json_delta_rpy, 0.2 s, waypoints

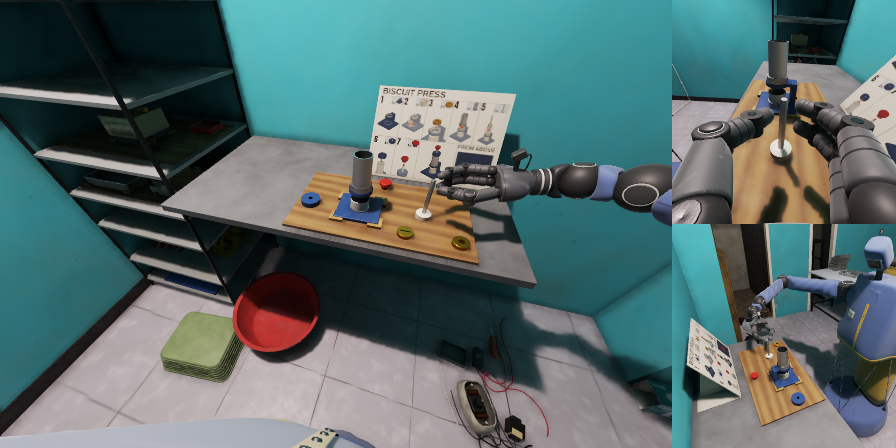R 722 -44 127, -8 97 -23, 100 8 0, 26, tips 0 -25 177, 15 23 178, -15 24 178. Base. Camera 133 25 472, 68 28 -67, 37 -93 -1

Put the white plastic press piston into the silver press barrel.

{"arm": {"position": {"x": -1.4, "y": 16.4, "z": -4.4}, "grip": 0.09, "thumb": {"thumb_x": 0.0, "thumb_y": 6.0, "thumb_z": 0.0}, "index": {"index_x": 0.0, "index_y": -5.0, "index_z": 0.0}, "middle": {"middle_x": 0.0, "middle_y": -10.0, "middle_z": 0.0}}, "base": {"forward": 0.1, "left": 0.0, "turn_left": 0.0}}
